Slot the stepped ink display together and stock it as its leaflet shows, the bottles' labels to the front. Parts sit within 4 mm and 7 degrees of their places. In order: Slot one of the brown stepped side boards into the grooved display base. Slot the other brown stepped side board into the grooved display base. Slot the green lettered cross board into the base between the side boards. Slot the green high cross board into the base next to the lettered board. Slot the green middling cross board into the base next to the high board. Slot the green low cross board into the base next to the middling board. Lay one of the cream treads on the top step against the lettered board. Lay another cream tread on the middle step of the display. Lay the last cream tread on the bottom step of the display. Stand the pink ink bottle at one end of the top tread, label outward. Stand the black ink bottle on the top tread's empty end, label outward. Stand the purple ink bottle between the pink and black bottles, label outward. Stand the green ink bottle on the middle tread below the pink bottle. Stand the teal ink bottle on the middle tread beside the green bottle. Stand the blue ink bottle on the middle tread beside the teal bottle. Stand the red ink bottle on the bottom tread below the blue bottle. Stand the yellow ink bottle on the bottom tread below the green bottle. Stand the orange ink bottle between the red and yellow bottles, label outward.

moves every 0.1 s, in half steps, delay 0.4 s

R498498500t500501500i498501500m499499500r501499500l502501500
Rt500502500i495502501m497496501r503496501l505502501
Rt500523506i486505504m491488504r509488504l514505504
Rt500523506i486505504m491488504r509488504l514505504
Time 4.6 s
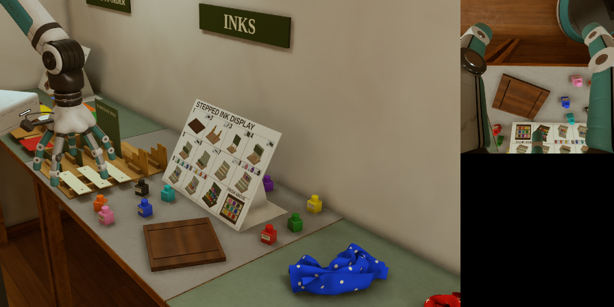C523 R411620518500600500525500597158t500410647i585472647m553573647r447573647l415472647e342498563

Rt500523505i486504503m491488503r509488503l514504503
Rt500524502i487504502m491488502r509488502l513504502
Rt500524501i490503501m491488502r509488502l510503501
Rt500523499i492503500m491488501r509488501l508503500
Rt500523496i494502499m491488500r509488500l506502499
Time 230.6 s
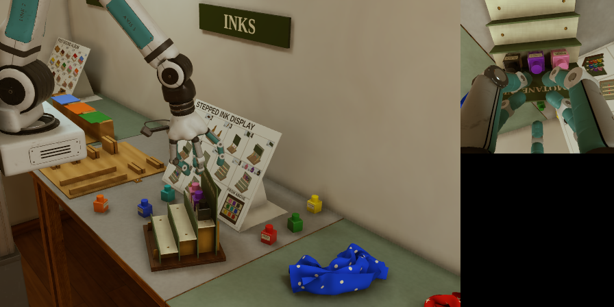C523 R478631543515599505569486571058t500475647i523492647m512516647r462553647l477493647e399495547

hold
hold
R500500500
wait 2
R499500498
hold
Rm495494498r508488500
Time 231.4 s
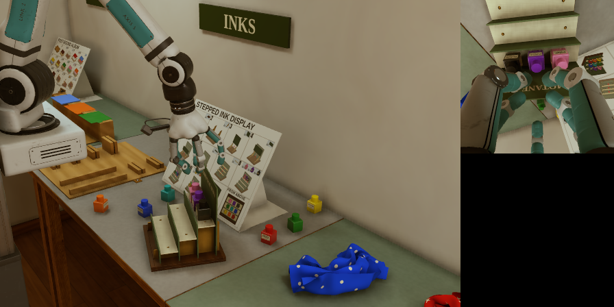C523 R479630543515599505569486571058t500475647i523492647m512516647r462553647l477493647e399495547

Rm492490494r505492502
Rm492490493r505493502
Rm493490493r505494502
Rm493490492r506492501
Rm493491492r506491500
Rm493491491r506491500
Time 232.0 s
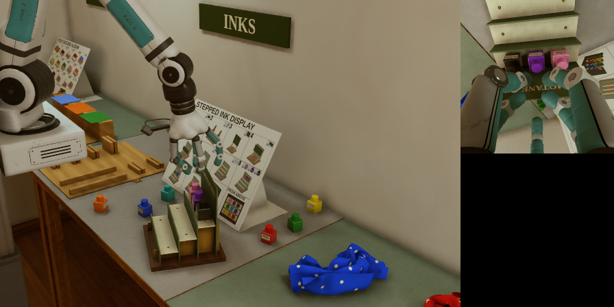C523 R479631543515599505569486571046t500475647i523492647m507509644r467545648l477493647e399496547

Rm494491490r506491499
Rm494492490r506492499
Rm495492490r506492499
Rm495493489r506492499
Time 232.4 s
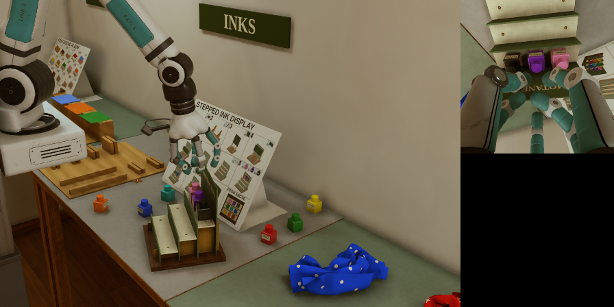C523 R479631543515599505569486571033t500475647i523492647m498498634r473537649l477493647e399496547

Rm495493489r506492498
Rm497495491r505494498
R500490500500502500500m498497493
R503476500501504502500m499499495
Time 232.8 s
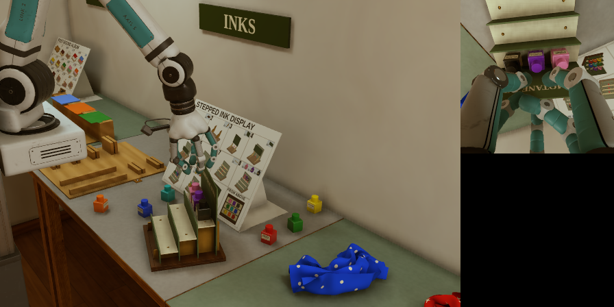C523 R479631543515599505569486571033t500475647i523492647m491488623r480527648l477493647e399496547

R521468504504518502500m499500495
R551468505505542503500m499500495
R574482509507560505500m500500495
R584502511508568506500m500500495
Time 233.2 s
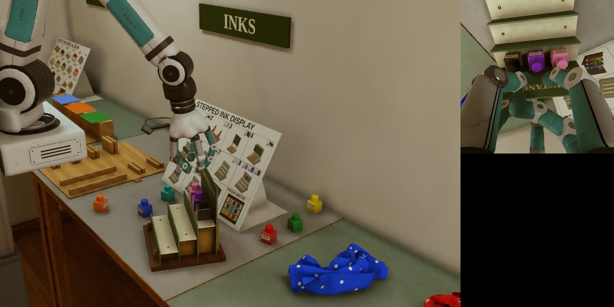C523 R479629543515599505570486570032t500475647i523492647m488482612r485520646l477493647e398495547

R591518514509576505500m500500495
R599526514509582505500m500500495
R604528513509588505500m500500495
R607530514509590505500m500500495
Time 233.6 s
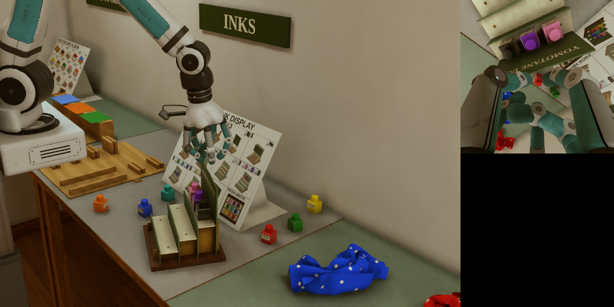C523 R491624545513599504589486543032t500475647i523492647m487482605r486520646l477493647e402497548

R605530515509590505500m501500495
R605528515508590504500m501501496
R604530516508590504500m501501496
R601532516508592504500
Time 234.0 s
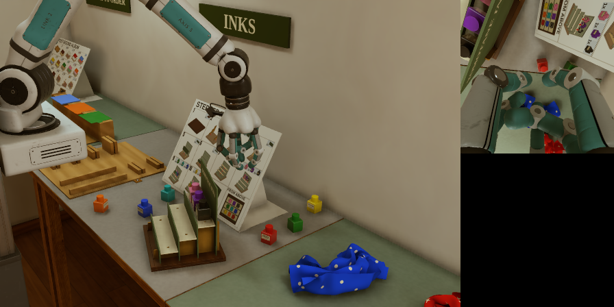C523 R513630548510599503598490481032t500475647i523492647m487482599r486520646l477493647e422506548

R588544519507592505500m500500499
R570560523502590506500
R544576526501582507500
R516586529501572507500
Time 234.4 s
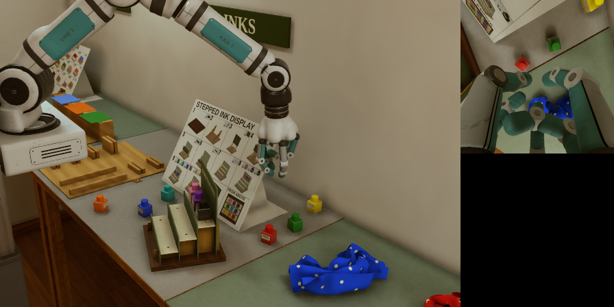C523 R536637552508600503564497423031t500475647i523492647m488483594r486520646l477493647e440521550

R495578522499554506500
R487554516498534504500
R490528510498518501500
R494510505500508500500
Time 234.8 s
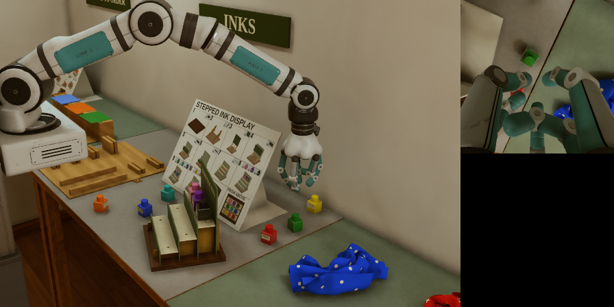C523 R549652557503600501506501400031t500475647i523492647m488483593r486520646l477493647e455543552

hold
hold
hold
hold
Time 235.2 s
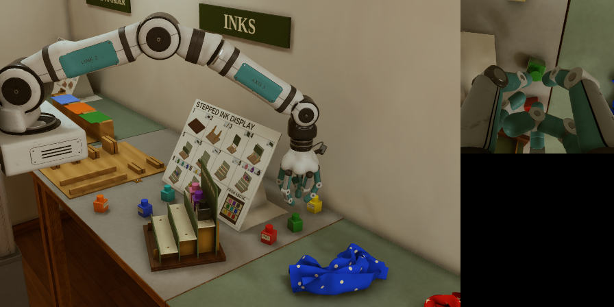C523 R548663560500600500482500402031t500475647i523492647m488483593r486520646l477493647e458551555

hold
R496496501
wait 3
R497510500
R497526500
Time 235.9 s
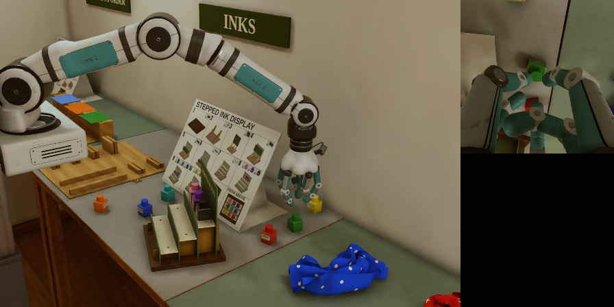C523 R548663560500600500482500402031t500475647i523492647m488483593r486520646l477493647e458551555

R494542499500498500500
R493548501
R496540501
R497526500
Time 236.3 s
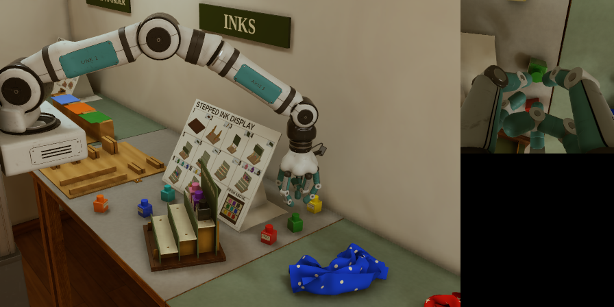C523 R548664560500600500482500402031t500475647i523492647m488483593r486520646l477493647e458552555

R497512500
hold
hold
R497498500i494502500r503495500l506502500
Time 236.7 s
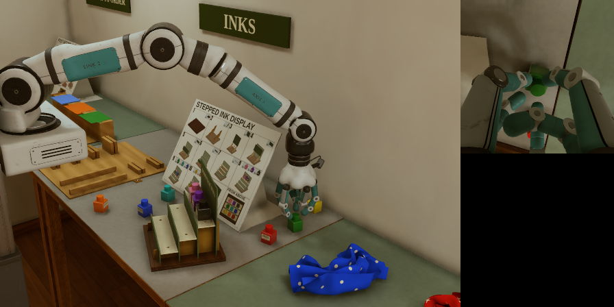C523 R547674561500600500483500401031t500475647i523492647m488483593r486520646l477493647e460557555

hold
Ri494502500r504495500l506502500
Ri494502500r504495500l504501500
Rr503496500
Ri496502499
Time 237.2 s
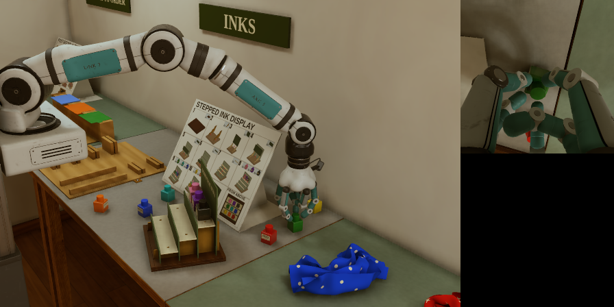C523 R547675561500600500483500401029t500475647i521493647m488483593r487518647l479494647e460559555

Ri494502498r503495499l503501499
Ri492503496r504494498l504501498
Ri490504495r505493498l505501498
Ri489505493r506492496l506501497
Ri488505493r507492495l507502497
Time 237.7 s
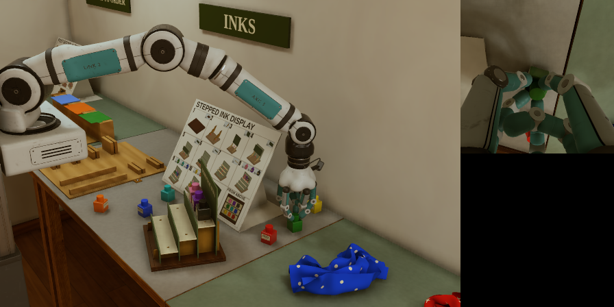C523 R547675560500600500483500401025t500475646i516495648m488483593r490513648l483495647e460558555

Ri488506493
hold
R497488500
R497478500
R500464500
R500454500
R497460500
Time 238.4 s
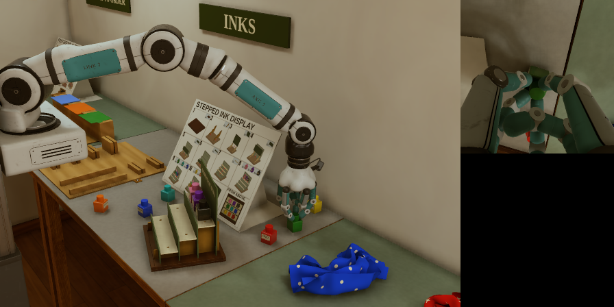C523 R547675561500600500483500401024t500475646i515495648m488483593r491512648l484494647e460559555

R497472500
R497486500
hold
R497496500
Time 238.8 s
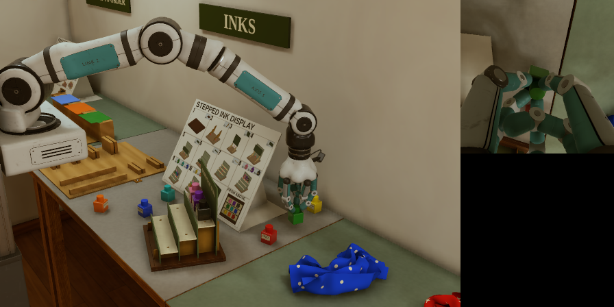C523 R547667561500600500483500401024t500475646i516495648m488483593r491512648l485494647e459554555

hold
R496496498
R491488489
R482478478
R467464460
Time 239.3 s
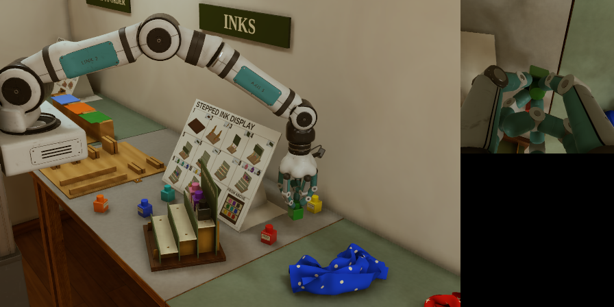C523 R547665561500600500483500401024t500475646i516495648m488483593r491512648l485494647e458552555

R455452441500498500500
R445448426500494500500
R441448421500490500500
R440450420500488500500
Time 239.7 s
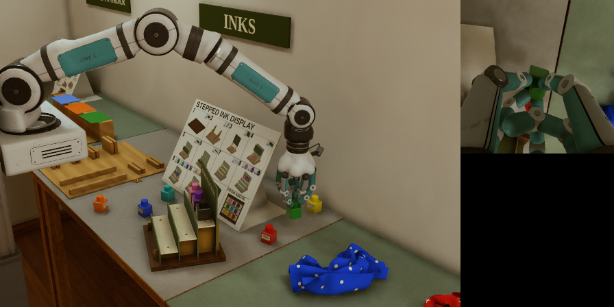C523 R544662557500600500483500401024t500475646i516495648m488483593r491512648l485494647e457549554

R439450418498488501500
R437452420498488501500
R437452420498486501500
R433454421500484500500
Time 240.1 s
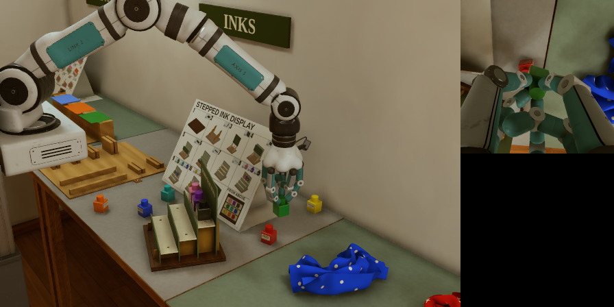C523 R535653543500600500487500401024t500475646i516495648m488483593r491512648l485494647e449533547

R427458426500480500500
R420462431498476501500
R416466435498474501500
R406476451498468501500
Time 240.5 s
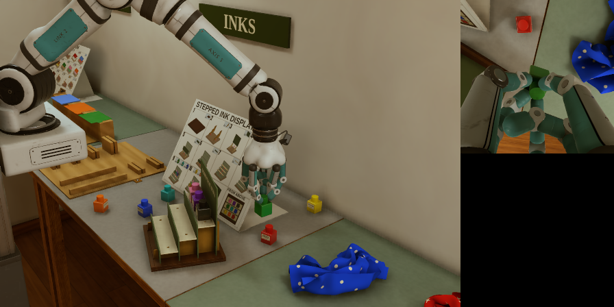C523 R520642523501600500498500400024t500475646i516495648m488483593r491512648l485494647e439521539

R395486472498462501500
R392500500498458501500
R394512522498456501500
R402520544498450501500
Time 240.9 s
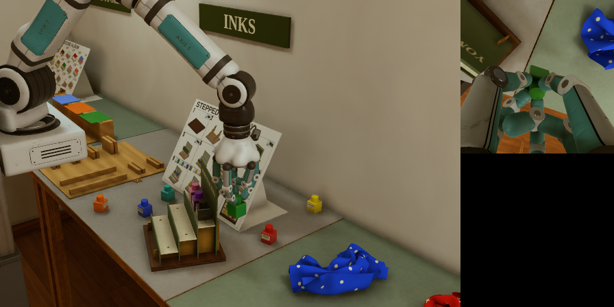C523 R503634508501600500517500401024t500475646i516495648m488483593r491512648l485494647e427511534

R413524561498444501500
R436528580498442501500
R458530594500442503500
R475530603500448503500
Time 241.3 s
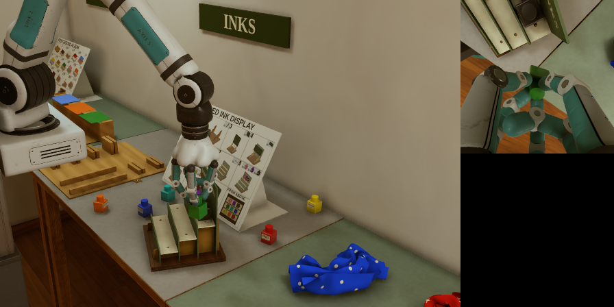C523 R480635509501600499548499412024t500475646i516495648m488483593r491512648l485494647e413502535

R484530604500456500500
R488530600500466500500
R491526590500472500500
R493518568501480502500
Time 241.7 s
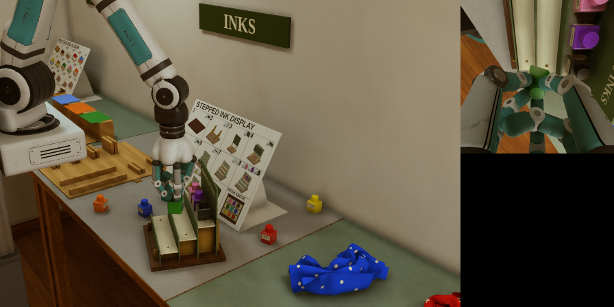C523 R467642527501600498580498441024t500475646i516495648m488483593r491512648l485494647e406498541

R496510542503488500500
R498504520
hold
hold
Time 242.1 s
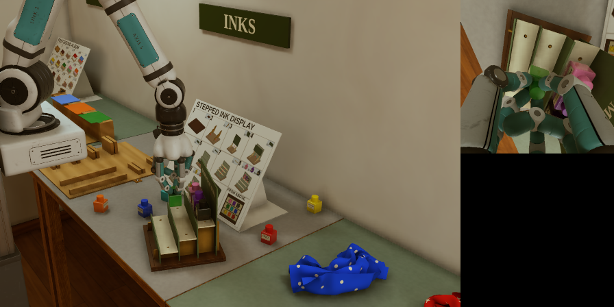C523 R465648548501600497593498463024t500475646i516495648m488483593r491512648l485494647e409499549

hold
hold
hold
R502500499
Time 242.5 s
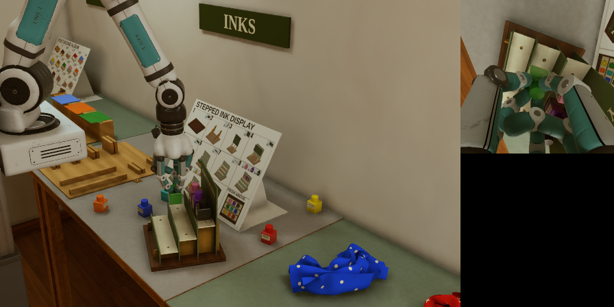C523 R464649552501600498594498466024t500475646i516495648m488483593r491512648l485494647e411500551

hold
R500500497
hold
R499498498
R499500498
R500508500500498500500
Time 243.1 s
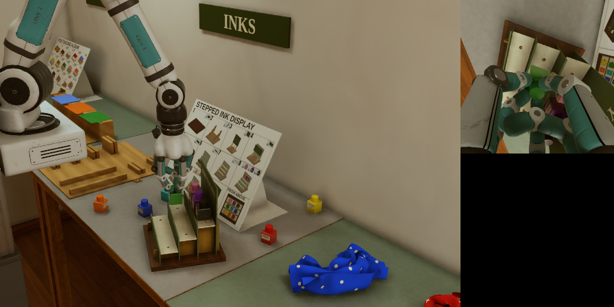C523 R465649552501600498594499466024t500475646i516495648m488483593r491512648l485494647e411500551

R503516500
R504524502500498503500
R503528500
R503524500
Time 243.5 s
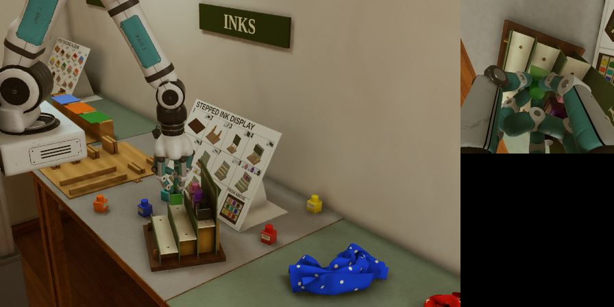C523 R465650552501600498594498466024t500475646i516495648m488483593r491512648l485494647e411500551

R503516500
hold
R499500498
hold
